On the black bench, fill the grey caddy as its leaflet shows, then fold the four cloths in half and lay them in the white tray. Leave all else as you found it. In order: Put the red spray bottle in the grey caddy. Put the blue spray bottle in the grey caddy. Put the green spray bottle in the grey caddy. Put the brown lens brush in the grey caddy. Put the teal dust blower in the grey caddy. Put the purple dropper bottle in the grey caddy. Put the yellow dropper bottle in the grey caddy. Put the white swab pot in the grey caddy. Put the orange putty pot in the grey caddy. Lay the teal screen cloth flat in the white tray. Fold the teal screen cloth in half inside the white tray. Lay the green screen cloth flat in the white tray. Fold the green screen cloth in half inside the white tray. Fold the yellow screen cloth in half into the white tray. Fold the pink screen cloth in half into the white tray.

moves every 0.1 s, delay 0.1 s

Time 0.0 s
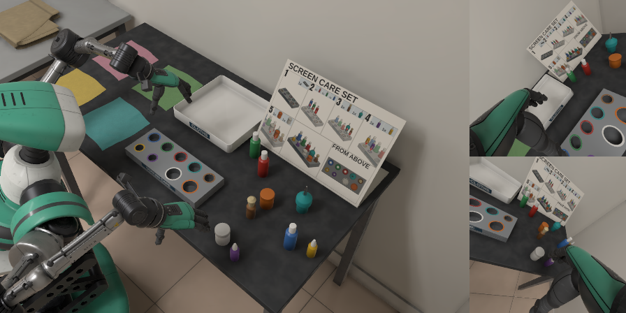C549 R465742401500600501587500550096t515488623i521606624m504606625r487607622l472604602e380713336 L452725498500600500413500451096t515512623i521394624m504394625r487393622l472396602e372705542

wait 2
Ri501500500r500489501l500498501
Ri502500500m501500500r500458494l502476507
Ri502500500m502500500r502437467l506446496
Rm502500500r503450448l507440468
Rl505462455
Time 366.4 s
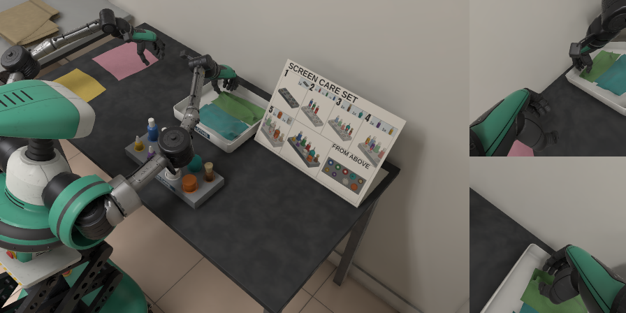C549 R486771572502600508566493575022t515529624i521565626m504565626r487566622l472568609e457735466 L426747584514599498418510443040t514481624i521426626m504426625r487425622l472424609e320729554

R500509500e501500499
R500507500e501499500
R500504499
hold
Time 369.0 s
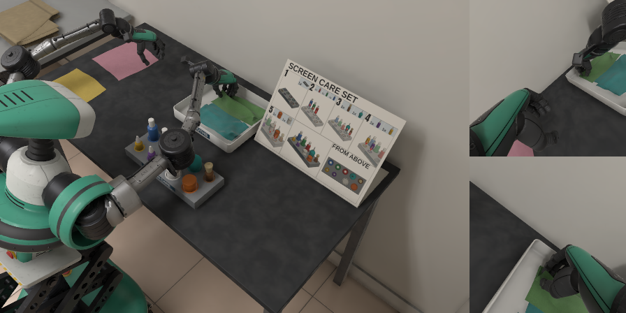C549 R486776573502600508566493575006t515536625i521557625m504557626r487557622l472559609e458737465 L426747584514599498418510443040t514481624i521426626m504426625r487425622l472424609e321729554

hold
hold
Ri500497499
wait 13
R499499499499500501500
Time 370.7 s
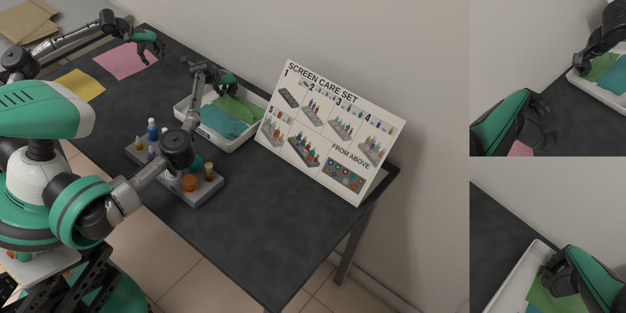C549 R486776573502600508566493575000t516542623i521556625m504555624r487552622l472554609e458737465 L426747584514599498418510443040t514481624i521426626m504426625r487425622l472424609e321729554

R498497498498500502500
R497495497498500502500
R496495496497500502500
R495495495496500503500
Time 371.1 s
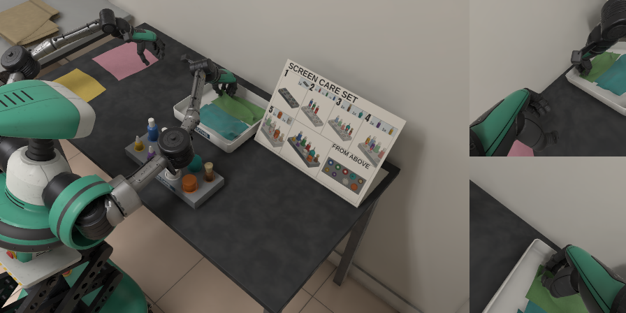C549 R486775572500600505566496575000t516542623i521556625m504555624r487552622l472554609e457736466 L426747584514599498418510443040t514481624i521426626m504426625r487425622l472424609e321729554

R495496495496500504500
R495498494496500504500
R495499494495500504500
R495499494495500504500
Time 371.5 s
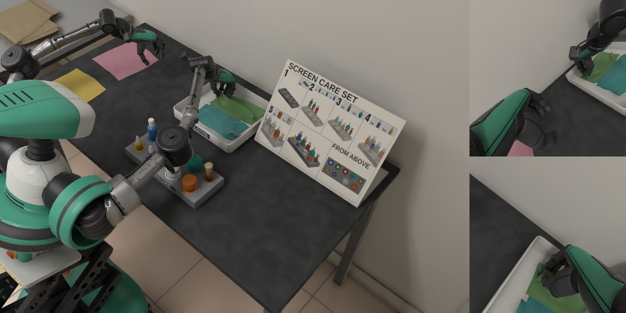C549 R483774569494600499566505575000t516542623i521556625m504555624r487552622l472554609e456735467 L426747584514599498418510443040t514481624i521426626m504426625r487425622l472424609e321729554

R494499494495501505500
R494500493494501505500
R495500494495500504500
R495501495496499504500
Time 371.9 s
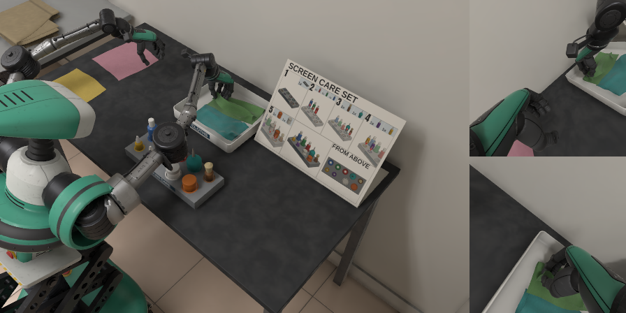C549 R481775566488599491566515574000t516542623i521556625m504555624r487552622l472554609e453735469 L426747584514599498418510443040t514481624i521426626m504426625r487425622l472424609e321729554

R496502495496500504500
R497503497
R498504499
R501504500
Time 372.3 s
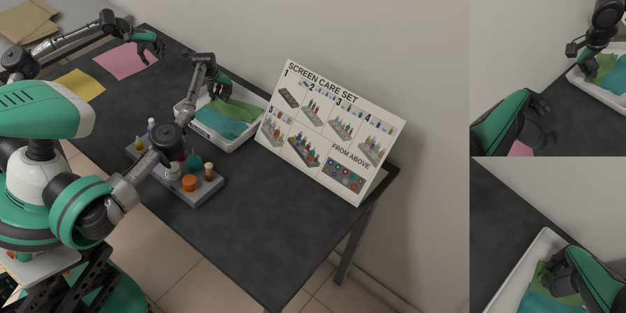C549 R479776565484598487565521573000t516542623i521556625m504555624r487552622l472554609e451735471 L426747584514599498418510443040t514481624i521426626m504426625r487425622l472424609e321729554

R502504500501500499500
R501502502
R502502502501500498500
R501501502
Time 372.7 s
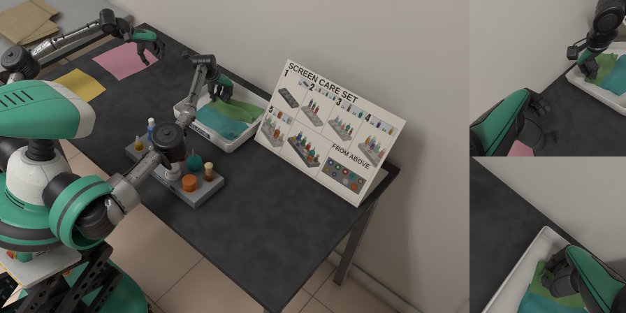C549 R480777565484598488565520573000t516542623i521556625m504555624r487552622l472554609e452736471 L426747584514599498418510443040t514481624i521426626m504426625r487425622l472424609e321729554

R502501501501500499500
hold
R500500500501500500500
hold
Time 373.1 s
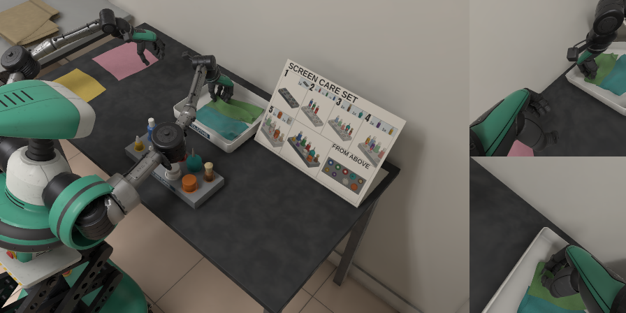C549 R481778566486598489565518574000t516542623i521556625m504555624r487552622l472554609e452736471 L426747584514599498418510443040t514481624i521426626m504426625r487425622l472424609e321729554

hold
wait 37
R500497500501500499500
R500495500
R501493500502500498500
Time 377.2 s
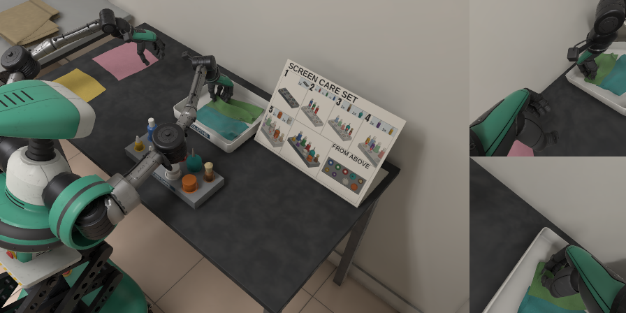C549 R481777566486599490565517574000t516542623i521556625m504555624r487552622l472554609e453736470 L426747584514599498418510443040t514481624i521426626m504426625r487425622l472424609e321729554

R501492501503500498500
R501491501503500497500
R501491501503500497500
R502491501503500498500
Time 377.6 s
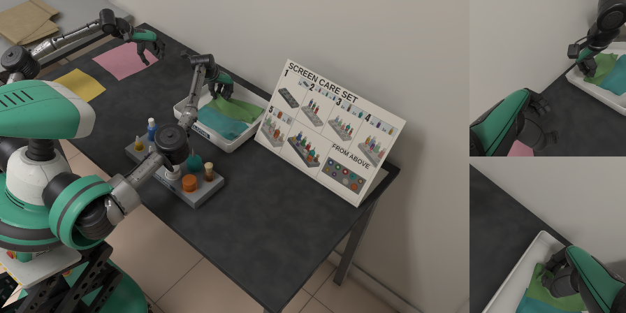C549 R481774567489599493566512574000t516542623i521556625m504555624r487552622l472554609e454735468 L426747584514599498418510443040t514481624i521426626m504426625r487425622l472424609e321729554

R502491502503500498500
R502491502503500497500
R502491502503500497500
R502492503504500497500
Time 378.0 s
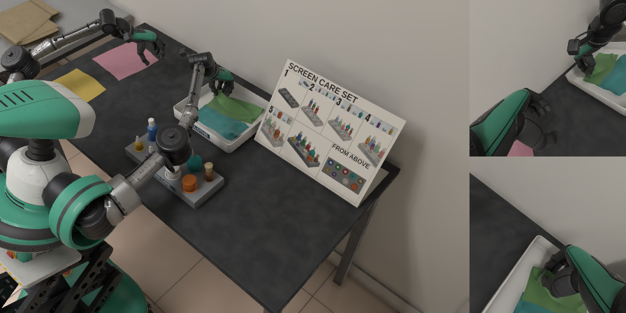C549 R482771568493600497566507575000t516542623i521556625m504555624r487552622l472554609e456734467 L426747584514599498418510443040t514481624i521426626m504426625r487425622l472424609e321729554

R503492504504500496500
R504492504504500496500
R503491504505500496500
R503492504505500496500e504495495
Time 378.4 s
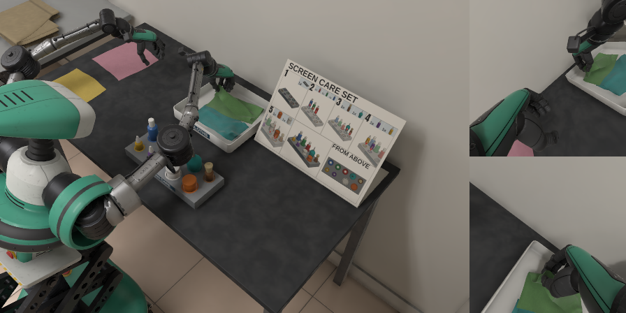C549 R484768569498600503566499575000t516542623i521556625m504555624r487552622l472554609e457733466 L426747584514599498418510443040t514481624i521426626m504426625r487425622l472423609e321729554

R504493504504500496500
R505493504504500496500
R504494505505500496500
R504494505505500496500
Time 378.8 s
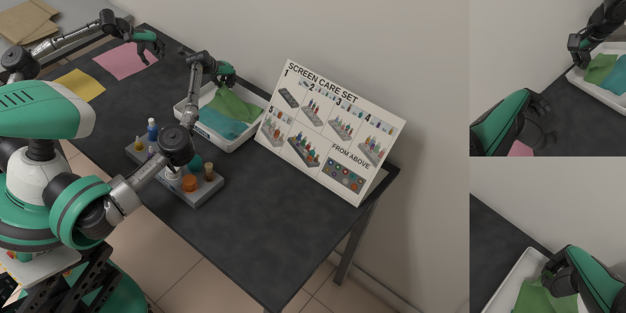C549 R486765572504599509566490575000t516542623i521556625m504555624r487552622l472554609e458732464 L426747584514599498418510443040t514481624i521426626m504426625r487425622l472424609e321729554

R505495505505500496500
R505495505504500496500
R505496506504500496500
R504497505504500497500
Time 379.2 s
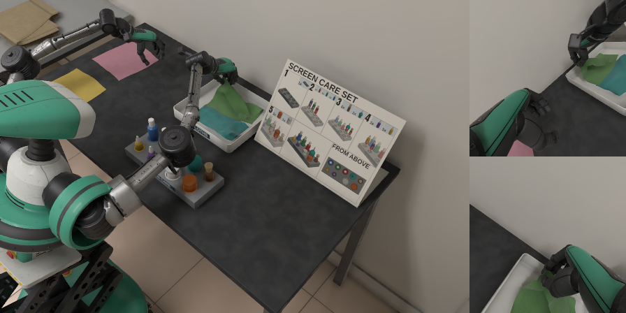C549 R488763574510598516565481574000t516542623i521556625m504555624r487552622l472554609e459732463 L426746584514599498418510443040t514481624i521426626m504426625r487425622l472424609e321729554

R503498503503500497500
R502499501
hold
R500499500
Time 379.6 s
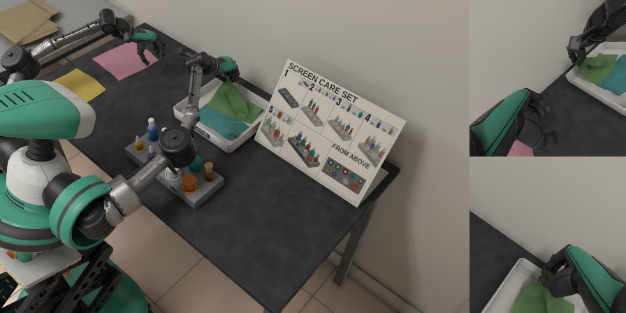C549 R489762576514597520564476573000t516542623i521556625m504555624r487552622l472554609e459732463 L426747584514599498418510443040t514481624i521426626m504426625r487425622l472424609e321729554

hold
hold
R499501498499500501500
R498502497498500502500
R498503496498500503500
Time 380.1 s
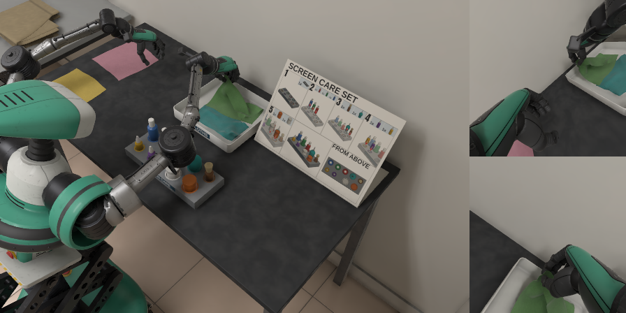C549 R489762576513597519565477573000t516542623i521556625m504555624r487552622l472554609e459732463 L426747584514599498418510443040t514481624i521426626m504426625r487425622l472424609e321729554

R497504495497500503500
R496504494496500503500
R495503494496500504500
R495503494496500504500
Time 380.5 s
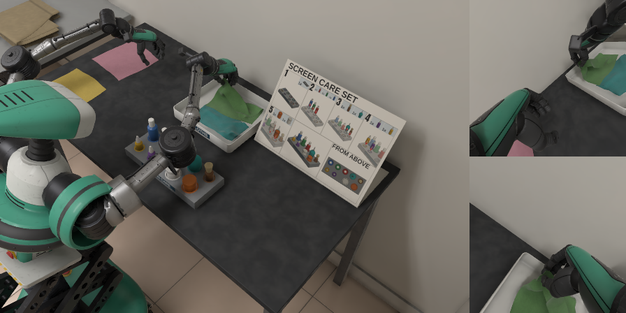C549 R488764573508599515565483574000t516542623i521556625m504555624r487552622l472554609e459733463 L426747584514599498418510443040t514481624i521426626m504426625r487425622l472424609e321729554

R496503494496500503500
R496503494496500503500
R495503494496500503500
R495503494496500503500
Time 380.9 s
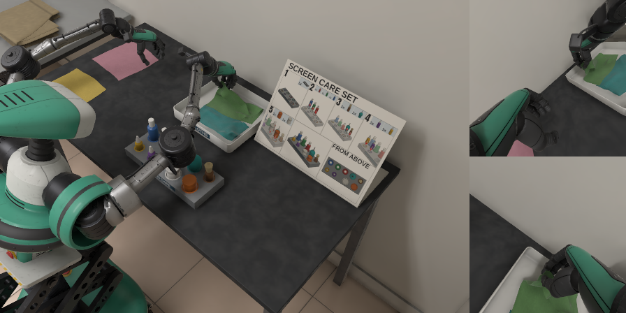C549 R486765571504600509566491575000t516542623i521556625m504555624r487552622l472554609e459733464 L426747584514599498418510443040t514481624i521426626m504426625r487425622l472424609e321729554

R495504495497500503500
R496504495497500504500
R496504494496500503500
R495504494496500503500
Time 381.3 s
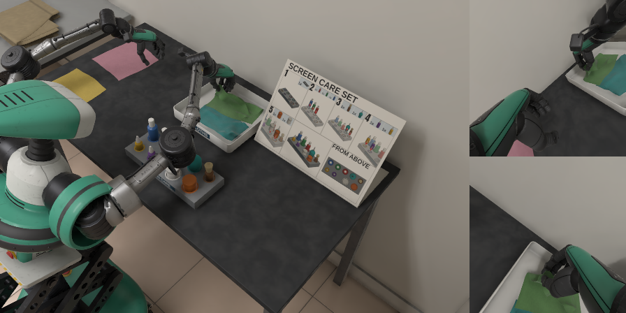C549 R484767569499600505566497575000t516542623i521556625m504555624r487552622l472554609e459733464 L426747584514599498418510443040t514481624i521426626m504426625r487425622l472424609e321729554

R495505495497500503500
R496505495497500503500
R496505495497500503500
R496504496497500503500
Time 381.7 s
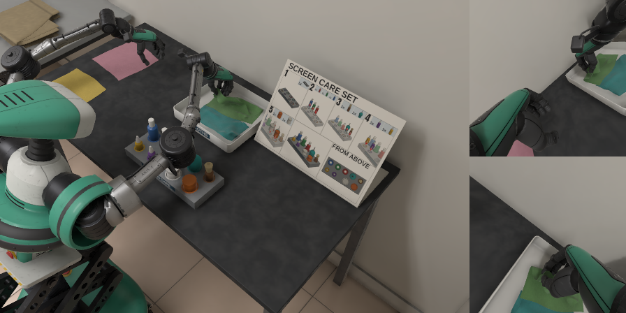C549 R482770566495600499566504575000t516542623i521556625m504555624r487552622l472554609e459733464 L426747584514599498418510443040t514481624i521426626m504426625r487425622l472424609e321729554

R496504496497500502500
R496505496498500502500
R496506496498500502500
R497506496498500502500
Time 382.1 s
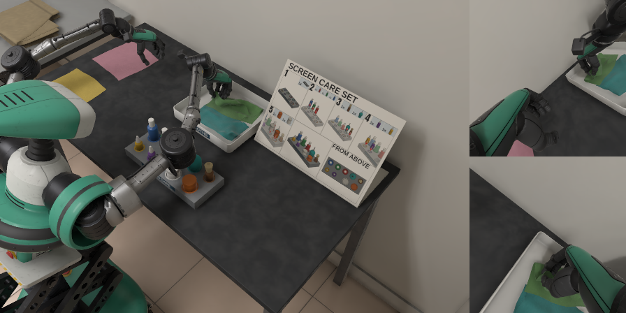C549 R480771564492600496566509575000t516542623i521556625m504555624r487552622l472554609e459734464 L426747584514599498418510443040t514481624i521426626m504426625r487425622l472424609e321729554

R497505497498500501500
R497505497498500501500
R497505497498500502500
R498505498e500499499
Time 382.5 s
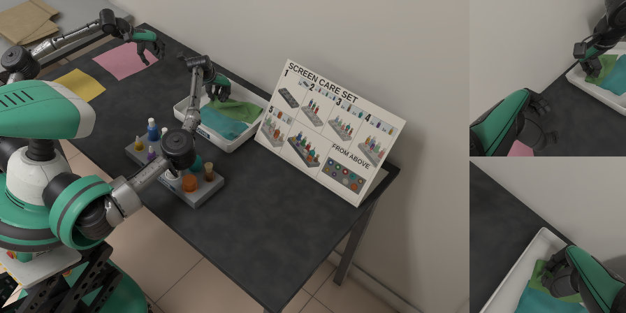C549 R479774563489599492566513574000t516542623i521556625m504555624r487552622l472554609e459735464 L426747584514599498418510443040t514481624i521426626m504426625r487425622l472424609e321729554

R499504499
R500502500
R500503500
hold
